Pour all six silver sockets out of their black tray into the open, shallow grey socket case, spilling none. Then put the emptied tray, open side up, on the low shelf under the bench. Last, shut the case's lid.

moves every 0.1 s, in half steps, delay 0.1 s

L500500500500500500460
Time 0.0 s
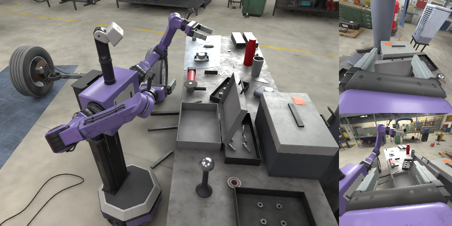C539 R492630464532513594594489469094e396654404 L554626580588525459458498409094e478679645

R499508497 L505508507499498502460
R496520494499502502500 L512522515498492504460
R493538487498504504500 L527544531496486507475
R488554483496508504500 L540564545495480511500
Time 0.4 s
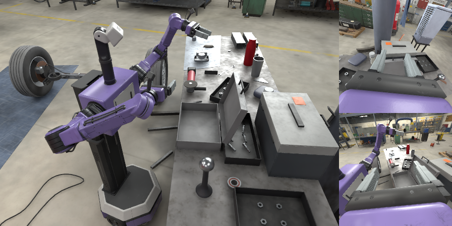C539 R491631464533513594594490469094e396654404 L555627582588526461460497408036e478679646

R487570478496510504500 L551584559494474517500
R484586474495510506500 L558600567493468519500
R483596471495512506500 L562610574494466521500
R482602469494512508500 L564616577494464521500
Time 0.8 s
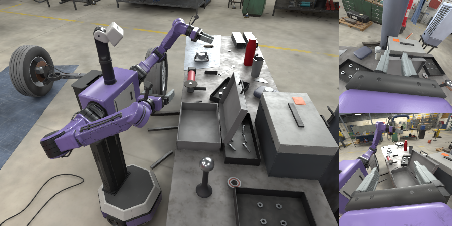C539 R489644460538517591593491463094e389661401 L564642592591533474476490404033e475685648

R482606469494512508500 L562616581494462521500
R481608470494512508500 L560616582495460522500
R481608470494512508500 L557618582495460522500
R481606470494514508500 L554618583495460522500
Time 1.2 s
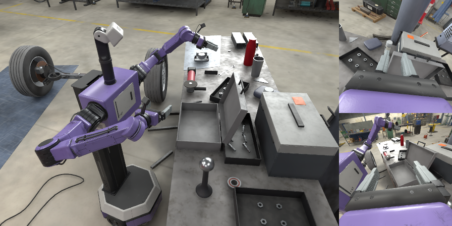C539 R487658456542520588591494458094e383667400 L573658602590542488494486401033e473689648

R481606470494514508500 L552620584495460522500
R480606472494514508500 L549618585495460522500
R480608472494514508500 L546620586495460522500
R480608472494514508500 L542620586495460522500
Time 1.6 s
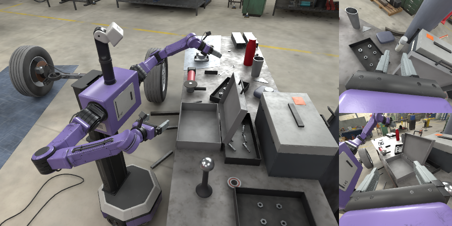C539 R484675451548524584587496451094e376678399 L581676615585552506516484403033e472690649

R480608472494514508500 L538620589496458521500
R480608472494514508500 L534620589496458521500
R480608472493514510500 L528620590495458520500
R479608471493516510500 L526620591494458517500
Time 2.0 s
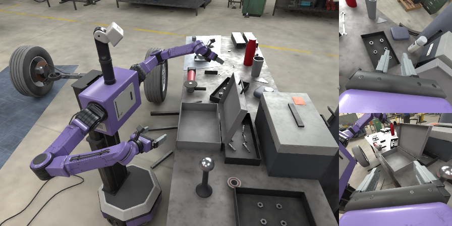C539 R481691447553529580583498445094e370689401 L587694629576562522539485409033e473690648

R478608473493516510500 L521620591494458517500
R476608472491516509500 L519620592495458515500
R476608472491516509500 L515620590495458515500
R476608472491516509500 L514620588495460513500
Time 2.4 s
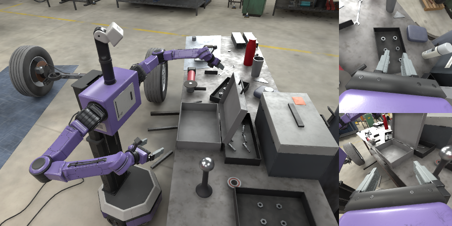C539 R478708442558534574579499438094e363699404 L590713643563569535559486420033e476689647

R475606474493516510500 L513622585495462511500
R473604473493516510500 L512624582496464509500
R474596476493516510500 L511622577496468509500
R475586478494514508500 L509618567496472507500
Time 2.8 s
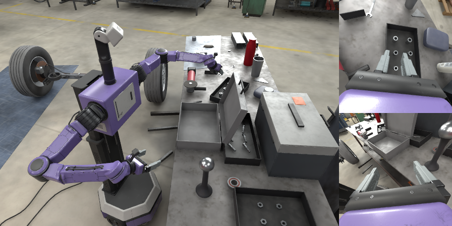C539 R474724438563539567573500432094e357705409 L593732656550574544575488434033e481686644

R479572483495512506500 L510602552497480505500
R483556485495510506500 L509584536
R489538490 L508558520498494499500
R492522494 L504534509498496499500
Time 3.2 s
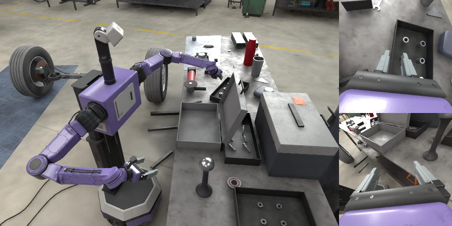C539 R471735435566543562568501427094e352707414 L594748664543576549582490443033e488685639

hold
R498504499
hold
hold
L504516502
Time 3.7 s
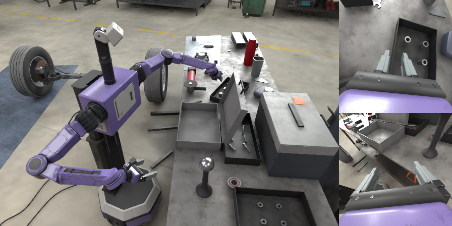C539 R470737435566544561568501426094e351707414 L594751665543576549582489444033e490685638

L506536505
L512556508
L516568513
L516568513
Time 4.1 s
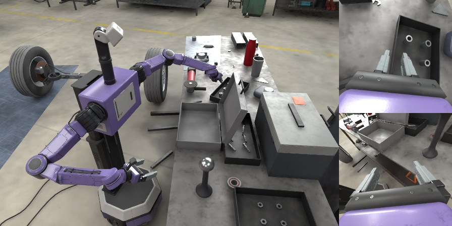C539 R470737435566544561568501426094e351707414 L595756666543576549582490444033e492686636

L515564514
L513558513
L513556513
L513552513
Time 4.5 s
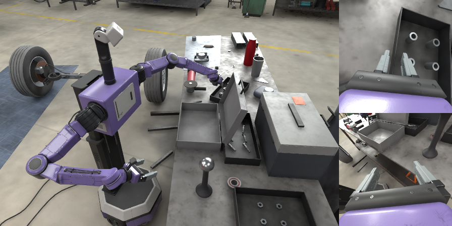C539 R470737435566545561568501426094e351707414 L598766668543576549582490444033e498689630

L512548513
L509534509
hold
hold
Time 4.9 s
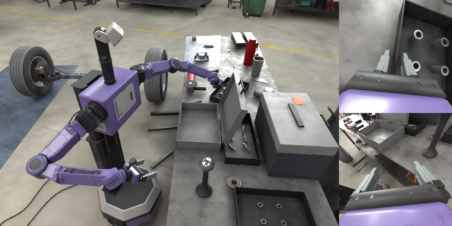C539 R470737435566545561568501426094e351707414 L600773670543576549582490444033e502695625

hold
hold
hold
L500500500500500500466
hold
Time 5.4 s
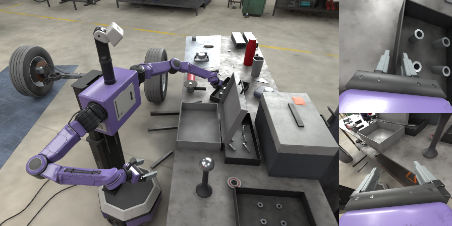C539 R470737435566544561568501426094e351707414 L600774670543576549582489444033e503696624

hold
hold
L502490501
L502474501
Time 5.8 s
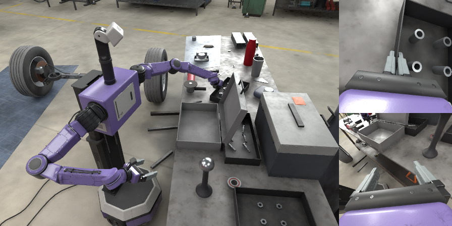C539 R470737435566545561568501426094e351707414 L600774670542576549582491444009e503696624

L502454501
L499434502
L487416500
L472408497497498496500e445456564
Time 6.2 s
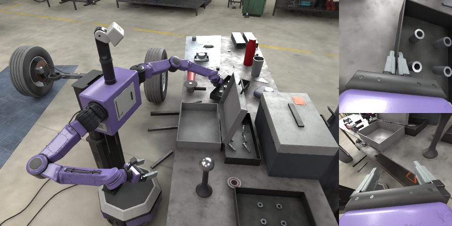C539 R471737435566545561568501426094e351707414 L600768670541576549582492444009e502693626

L448410501497496496500
L421418501497494496500
L397432500497492496500
L380446493497492496500
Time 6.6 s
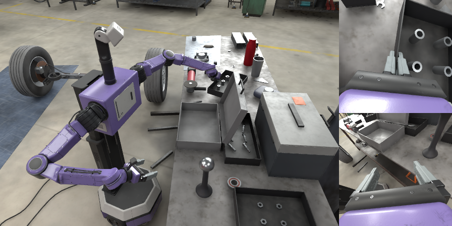C539 R471737435566545561568501426094e351707414 L592755671540577550583492445009e492687637

L371456484497490496500
L369464475498490495500
L372468460498488495500
L377472447497488496500
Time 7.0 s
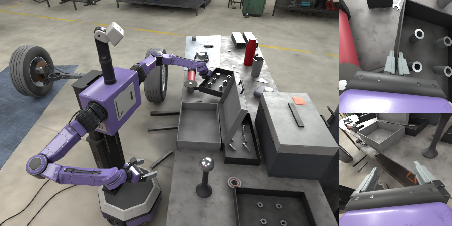C539 R471737435566545561568501426094e351707414 L572750669539576552586491449009e471692649

L387476432499488497500e414514519
L396480417499488497500e431508512
L407484404499486497500e453498508
L418484392499488497500e473494504
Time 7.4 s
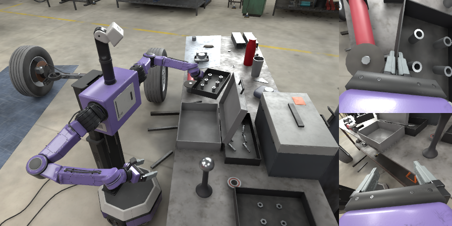C539 R470737435566545561568501426094e351708414 L555747659536576554589491454009e456696653

L429488384499488497500
L437490376497488496500
L443492373496490498500
L448492371496490498500
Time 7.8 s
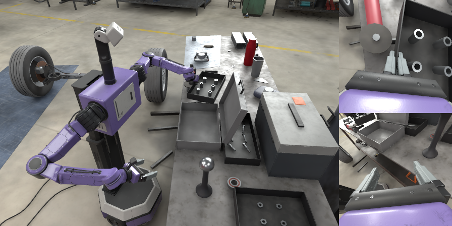C539 R470737435566545561568501426094e351707414 L544745641532576557591491461009e454695653

L451492370497492496500
L454492369499492497500
L455492367499492497500
L457492367499492497500
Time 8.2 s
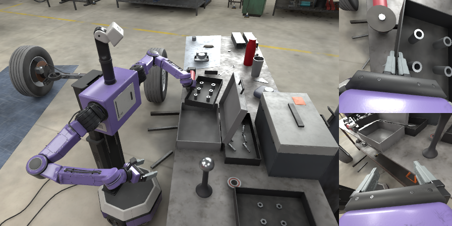C539 R470737435566545561568501426094e351707414 L537745622529576558593491465009e463692652

L457492367497492496500
L457494367497492496500
L457494367497492496500
L457494367496494498500
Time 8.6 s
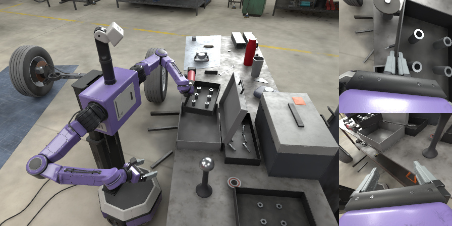C539 R470737435566545561568501426094e351707414 L531744602526576560595491470009e479689646

L457492367495494497500
L458492365494494499500
L460492366492494498500e593474390
L461492364489494499500e583468388
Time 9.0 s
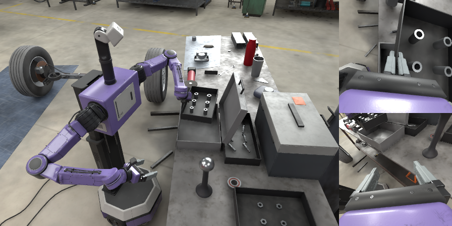C539 R470737435566545561568501426094e351707414 L525744582523577559596492474009e496684633

L465492366487494498500e572468384
L465490368487492498500e562480386
L470490377487492498500e549484397
L473492393487494500500e537496413
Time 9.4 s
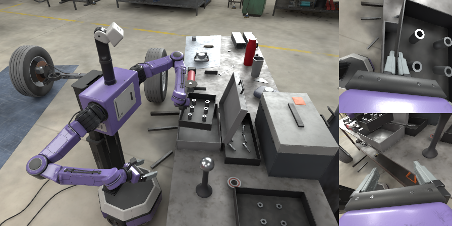C539 R470737435566545561568501426094e351708414 L520743562520580556597492478009e508680615

L478494410487496498500e526500430
L484494429487496498500e517504448
L489494450
L493494470
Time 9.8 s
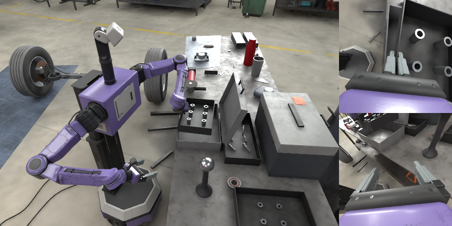C539 R470737435566545561568501426094e351707414 L517742549517584552598492481009e513680603

hold
hold
L499498497498500495500
hold
hold
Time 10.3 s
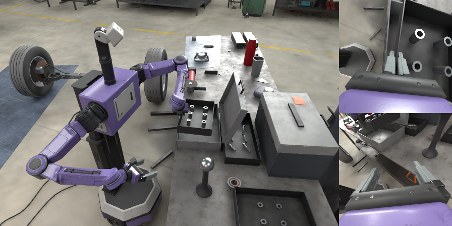C539 R470737435566545561568501426094e351708414 L516742546517584551598491482009e514680601

L501496498498500495500
hold
L500492500496500496500
L500486500490500497500
L498480499481500497500
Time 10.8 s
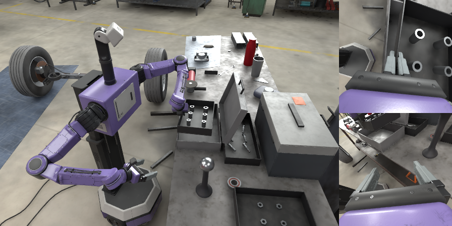C539 R470737435566545561568501426094e351708414 L516742546517585550598491482009e514680601

L499474497473500500500
L499470497469498500500
L501468498468498502500
L501470498467498503500
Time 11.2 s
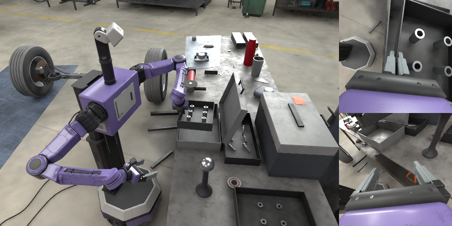C539 R470737435566544561568501426094e351708414 L516739546516591538598490483009e512682607

L501472498465500503500
L500474500464500504500
L502476501464500504500
L502478501464500504500
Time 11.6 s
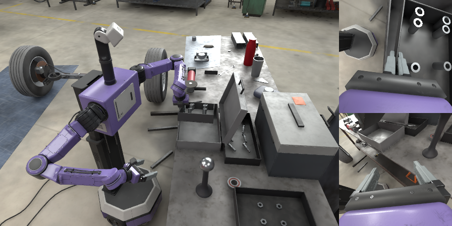C539 R470737435566544561568501426094e351708414 L516735546512597520598491485009e508685617

L502480501464500504500
L502480501463502506500
L501482503461502507500
L502484505459504511500
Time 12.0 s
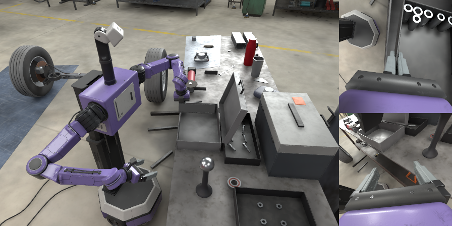C539 R470737435566544561568501426094e351708414 L516732546507600500599493486009e501688627

L503486508456504512500
L504486511454506511500
L505488512453506510500
L504486513453506510500
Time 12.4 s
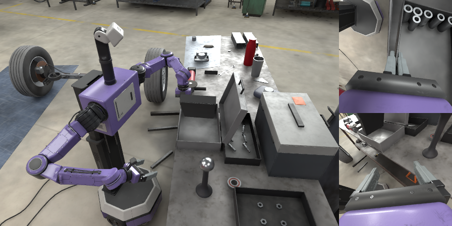C539 R470737435566545561568501426094e351708414 L517731547499597476599497484008e491688637

L505486516453504510500
L506486519453504510500
L507486521451504509500
L508488524452504507500
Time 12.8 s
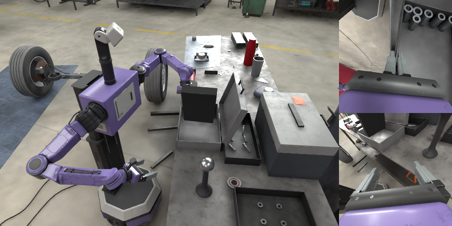C539 R470737435566544561568501426094e351708414 L517729549491587452598500482008e479686645

L509492527452502507500e437480522
L510494530452500507500e444482519
L511496532452498507500e450486515
L512496535455498504500e459490511
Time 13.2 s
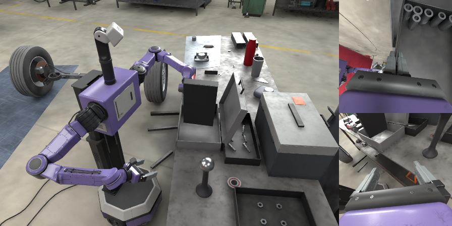C539 R470737435566545561568501426094e351707414 L518729553485568428598500479008e467683651

L512494533458498503500
L511494532462498503500
L508496529466498505500
L508498529469498504500
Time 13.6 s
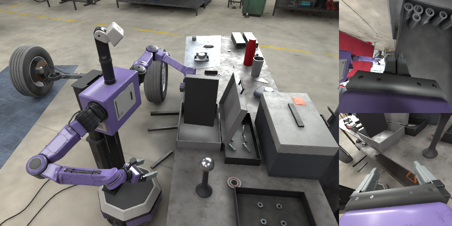C539 R470737435566545561568501426094e351707414 L520728557483553417598499480008e463683652

L506500528469500504500
L506502528470500503500
L505504530469500504500
L506504528473500504500
